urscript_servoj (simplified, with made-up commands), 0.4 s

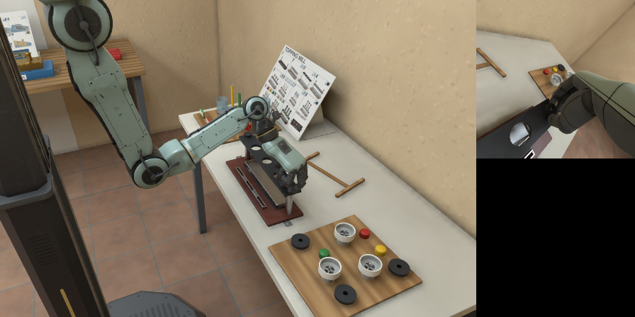R joints -5 6 104 -34 -94 61, 562 -69 135, 0 -1 -100, 44 -90 1, 17, tips 17 37 148, 31 77 150, 8 68 148, -14 52 68. Torso joints 728. Base. Camera 54 -868 898, 32 75 -58, 92 -40 -2
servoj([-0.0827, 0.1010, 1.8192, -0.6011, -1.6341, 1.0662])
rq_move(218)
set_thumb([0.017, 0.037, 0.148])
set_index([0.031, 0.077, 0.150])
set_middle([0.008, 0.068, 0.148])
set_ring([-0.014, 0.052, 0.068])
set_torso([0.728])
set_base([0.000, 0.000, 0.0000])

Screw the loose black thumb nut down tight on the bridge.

servoj([-0.0828, 0.1075, 1.8124, -0.5998, -1.6358, 1.0700])
rq_move(209)
set_thumb([0.017, 0.034, 0.148])
set_index([0.030, 0.079, 0.150])
set_middle([0.008, 0.071, 0.148])
set_ring([-0.014, 0.051, 0.067])
set_base([0.000, 0.000, 0.0003])
